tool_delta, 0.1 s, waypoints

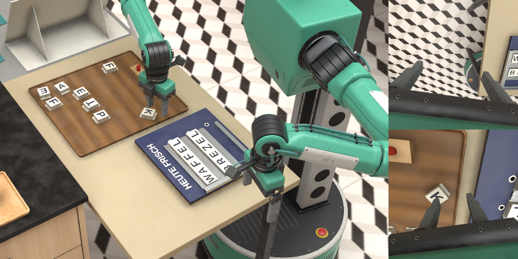R -62 1362 1503, 0 100 -1, 77 -1 -63, 49. L 200 1169 983, 1 100 0, -40 0 92, 110. Base. Camera 1421, 3 69 72, 100 -4 0

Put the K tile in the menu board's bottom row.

R499464506500501450500 L500500500499501500500 B500500500
